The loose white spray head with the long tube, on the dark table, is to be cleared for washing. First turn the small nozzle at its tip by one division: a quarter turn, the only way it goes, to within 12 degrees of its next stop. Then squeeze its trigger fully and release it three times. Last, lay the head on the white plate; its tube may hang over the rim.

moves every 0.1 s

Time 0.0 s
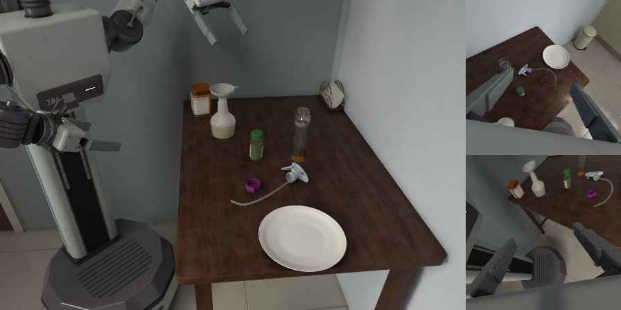C535 R421615436544555571579513440104e340601361 L498572492553569451429503429104e453528588

R499499500 L499499500500500500469
L499503498499502501500
L500510493498506503500
R499500501 L502520488496511505500
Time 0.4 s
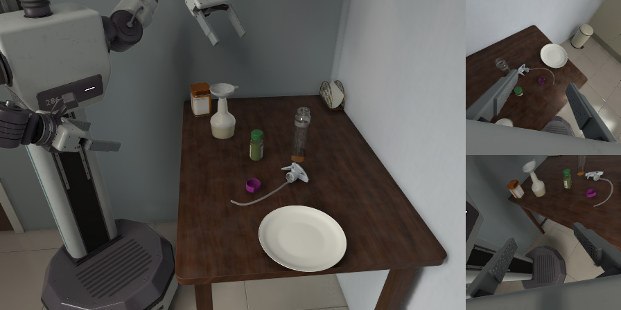C535 R421614436544555571579513440104e340601361 L498574491549570447426501433082e455531588

L505528483494515508500
R500500501 L506533481494517509500
L507535479494518509500
L506537479495519509500
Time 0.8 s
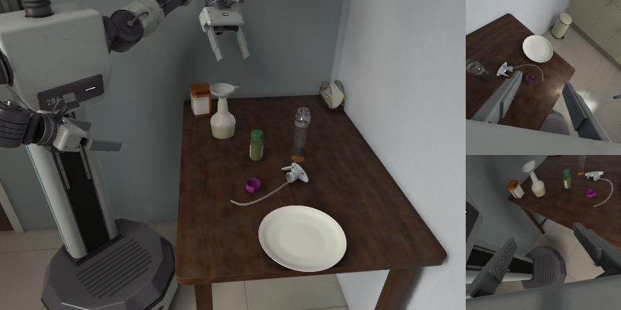C535 R421615436544555571579513440104e340601361 L501585484530570435415489448073e470551589

L507539479495519509500e531556486
L509542480497519510500e526545484
L512544482498518509500e526547477
L514548483500518509500e534556464
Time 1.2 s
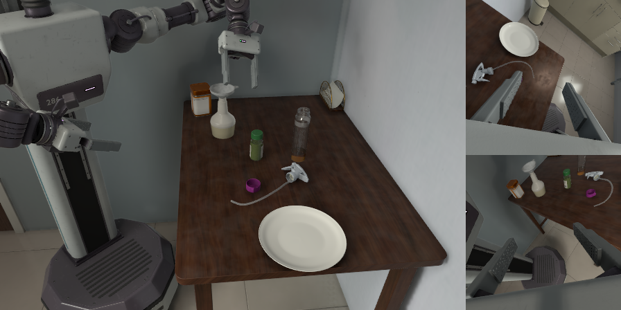C535 R421615436544555571579513440104e340601361 L506603476501568427407474474073e482571582

L517551483501518509500e533552457
L520552484504517508500e531538451
L522553487507515506500e528522450
L524552490510513504500e526509448
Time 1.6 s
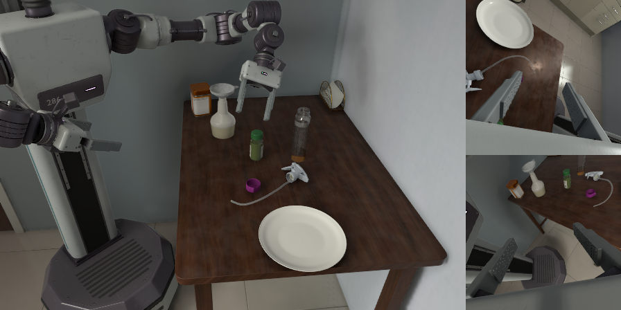C535 R421615436544555571579513440104e340601361 L514623470477571433407464493073e493587566

L527551494513510501500e525496448
L531550498516507499500e521486448
L534550501518504497500e521480446
L536546505520502495500e516480444
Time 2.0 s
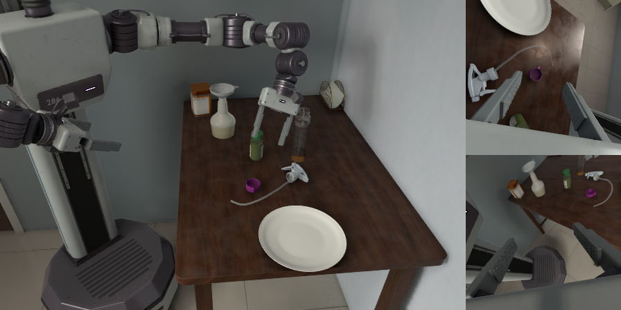C535 R421615436544555571579513440104e340601361 L524640468471580448407464496073e502583547

L536542507521500493500e512482443
L535537509521498491500e509485446
L533532511521497490500e504487449
L531529512521496490500e503490449
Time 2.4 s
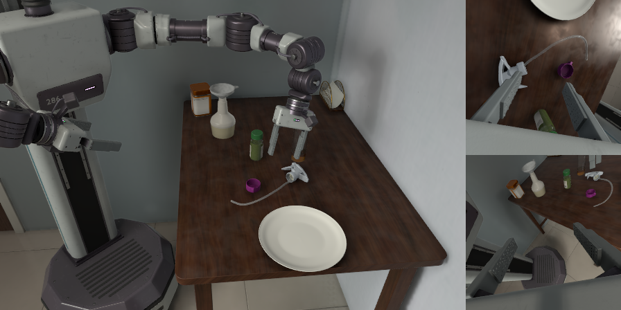C535 R421614436544555571579513440104e340601361 L537655471479593471404474487073e505577527

L530526513520495489500e499494450
L527520511517495490500e497496456
L520514509513496491500
L511509507509497494500
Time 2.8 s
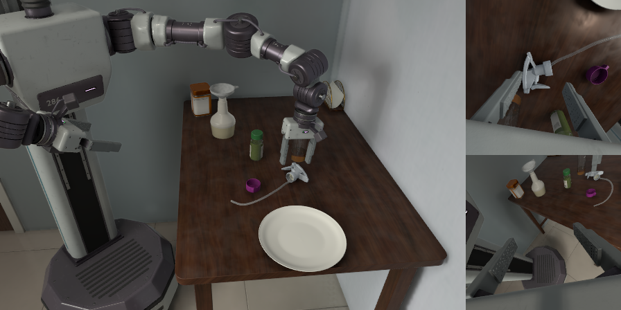C535 R421615436544555571579513440104e340601361 L548665476492599494403491478073e505576511

L505502503
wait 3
L498499501
hold
L496498502
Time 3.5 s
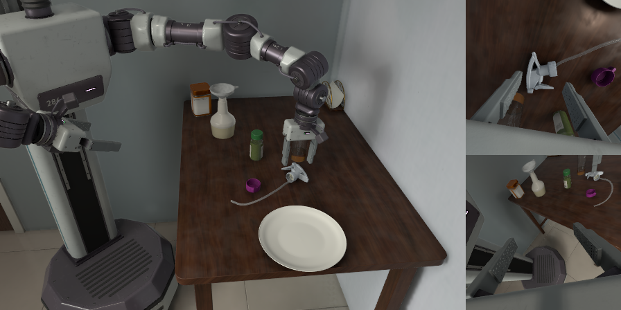C535 R421615436544555571579513440104e340601361 L549665476493600496403493476073e504576509

hold
hold
hold
hold
L499510499
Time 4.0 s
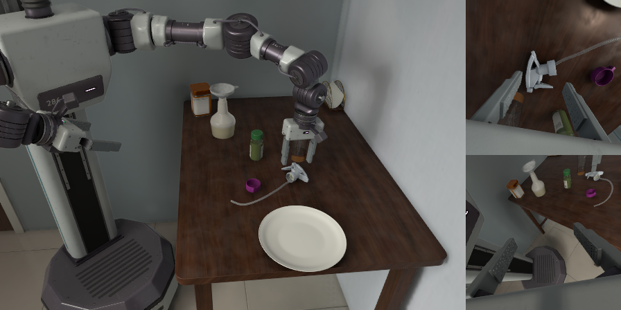C535 R421615436544555571579513440104e340601361 L549665476493600496403493476073e505576510

L500521498500499501500e497513481
L499528497
L499524497
L498519499
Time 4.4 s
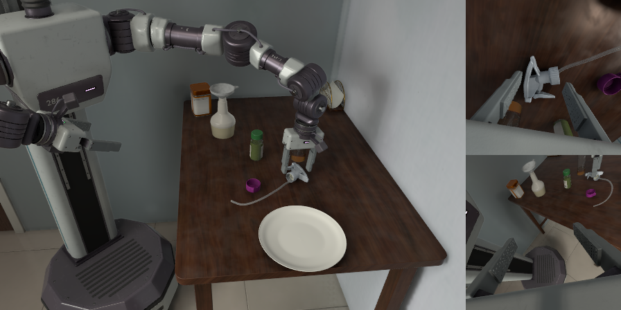C535 R421615436544555571579513440104e340601361 L549672475492600496403492476073e504580505

L498514500
L497510501
L497507500
hold
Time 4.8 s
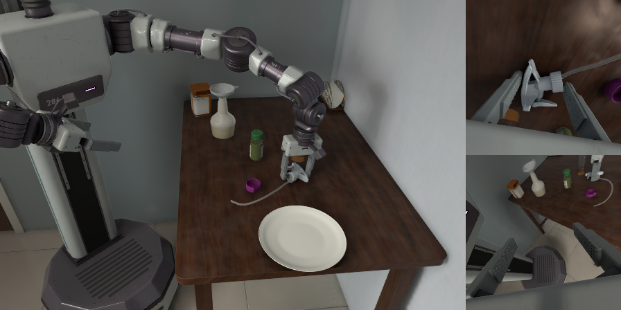C535 R421615436544555571579513440104e340601361 L549678475492600496403492476073e503584504

L498501500
hold
L498500500499500500460
L498500500499500500460
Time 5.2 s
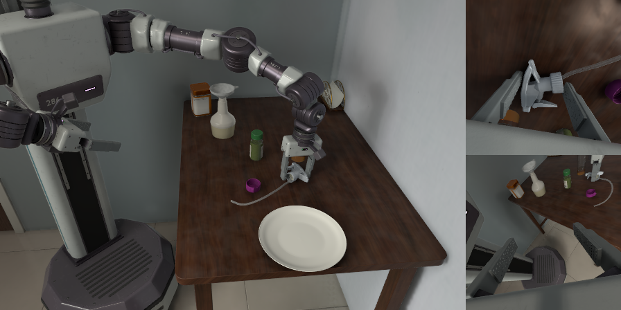C535 R421615436544555571579513440104e340601361 L549678475493600495403492476070e503584504

L498500500499501500460
L498499502500500500460
L498499501500500500490
L498499501500500500490
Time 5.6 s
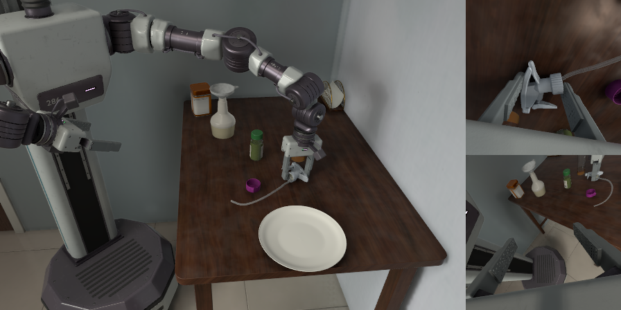C535 R421615436544555571579513440104e340601361 L549679475493600495403492476064e503584505

L498499501500500500490
hold
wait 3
R504500500501502501460 L496487499500499501500
R509500499503504503460 L493475496500497502500
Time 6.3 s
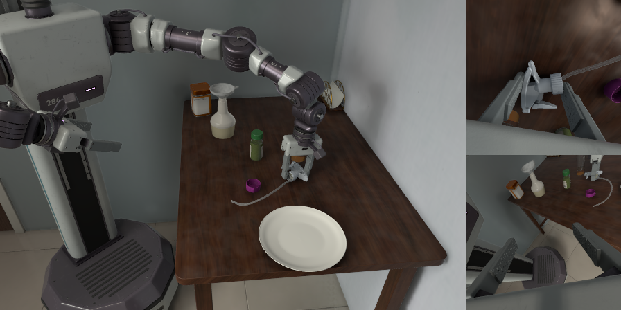C535 R422615436545555571578514439099e340601361 L549677474492600495404491475064e503584505

R516500497504507505460 L489460490500492503500
R519500496505509507460 L483455487501486506500e499472492
R522500496506510507460 L481454484501483507500e496473487
R522500495506510507460 L479459483501481508500e495475485
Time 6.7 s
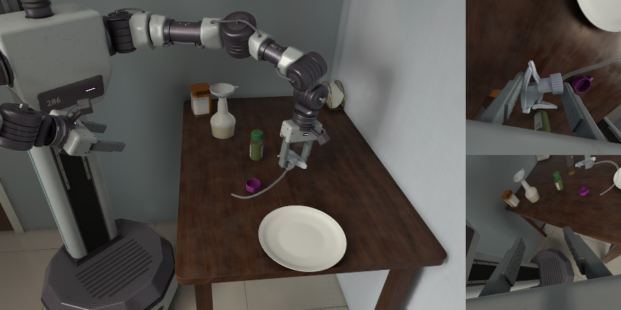C535 R430615435548554569569526432064e345603362 L544661469486599494410485459064e503573505

R523499495506510507460 L479465483501481508500e495478486
R523498496506510507466 L479469483501481508500e495480487
R523497496506511507500 L480471483501481508500e495482488
R523496495506511507500 L481472483501481508500e495483489
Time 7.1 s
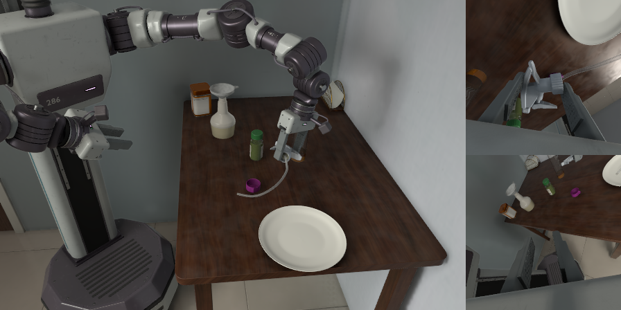C535 R438615433551553568559536427032e352603362 L538650463479597491423478440064e502565502

R523496495506510507500 L480473483501481509500e495484490
R523495496506510508500 L480475483500482508500e495485492
R523495495506510508500 L481476483500482508500e496488494
R523493495506510507500 L481476483500481508500e497489497
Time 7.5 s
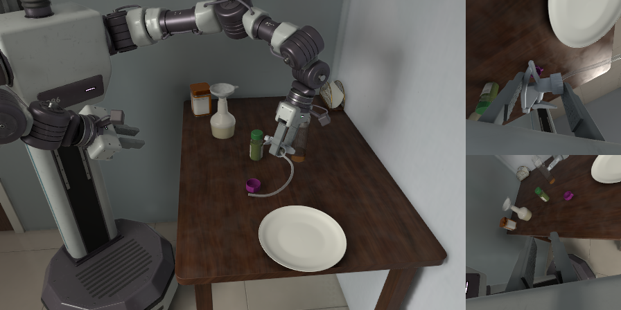C535 R447613431554553565544547424025e359602363 L531641456472595486443471423064e501558501

R523494496506510507500 L480477484501481508500e497490497
R523492495506511507500 L481477483501481508500e498491501
R523492496505511507500 L481478482501481508500e498491502
R522492495505510507500 L482478483500481508500e499492504
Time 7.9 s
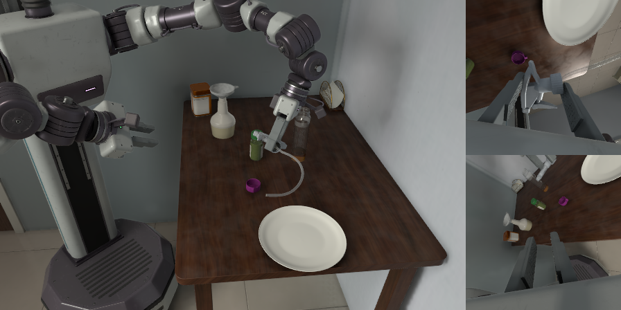C535 R457611429558554561527558423025e366600364 L524632449466591478470468410064e500554503

R523491496506510507500 L482479483500481508500e500494507
R523490495506510508500e518485502 L482479483500481508500e501495508
R523489495506510507500e516480501 L482480482501481508500e500495508
R523488495506510507500e516480501 L482480482501481508500e501496509
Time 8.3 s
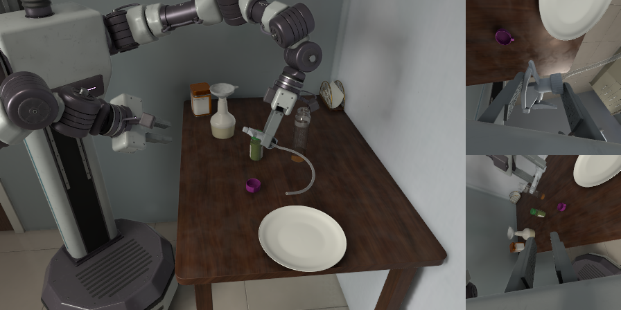C535 R466607427560555558511566426025e373595365 L518624442463588470496467406064e501551508

R523489495506510507500 L482480482501481508500e501499509
R523487495506510507500 L482480482500481508500e502501510
R523487495506510507500 L483480482500481508500
R523486495506511508500 L483481482500481508500
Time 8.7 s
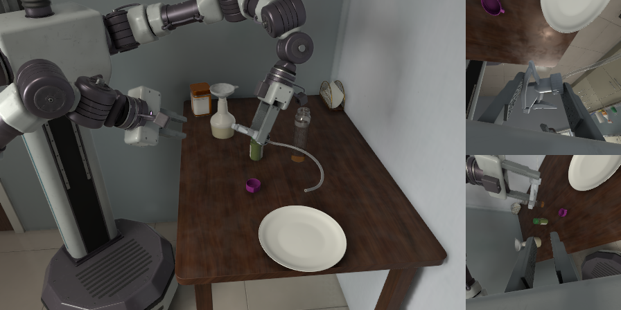C535 R476603425562556555495572431025e380589367 L512617435462584462523468408064e501551513

R523485496506510508500e519479507 L484481482501481508500
R523484495506510507500e518475506 L484481482501481508500
R523484495506510507500e517475507 L484480482501481508500
R521484494506510507500 L484481483500482508500
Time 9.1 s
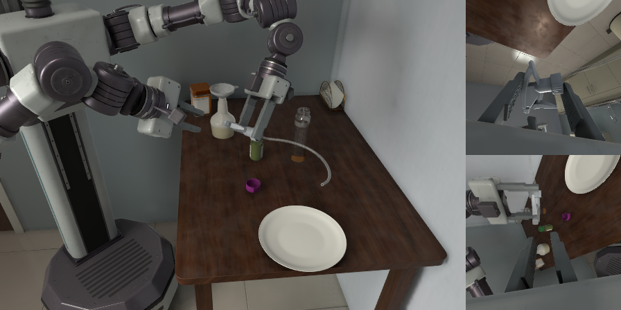C535 R485597423563559551479576439025e387581369 L507610428464581453548473416064e502553516

R518485496505509506500 L486485486500485507500
R512490497503506504500 L490490490500489505500
R506495499501503502500 L494494494500494502500
R501497499 L496497497500497501500
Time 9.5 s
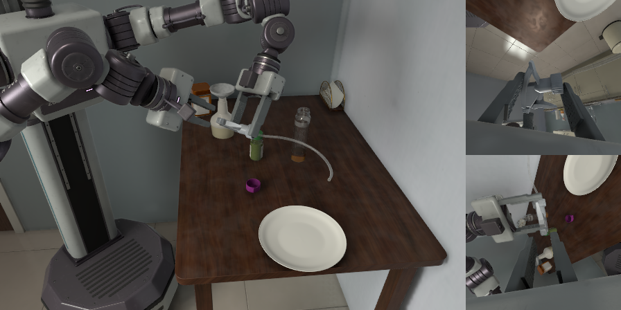C535 R490594422563560549471577443025e392576372 L504607425466579449560476423064e503555518

hold
L498499501
hold
hold
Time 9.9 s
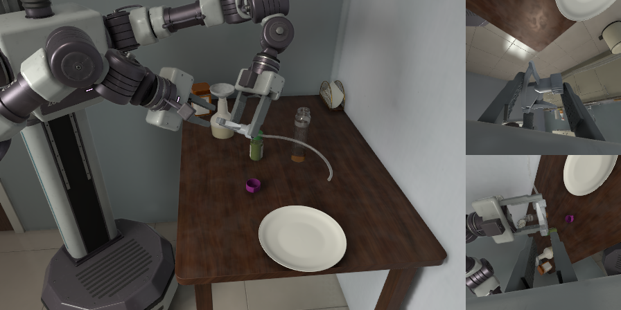C535 R490594422563560549471577443025e392575372 L504607425466579449560476424064e503555518

R498499501
R497499501
hold
R497499500
hold
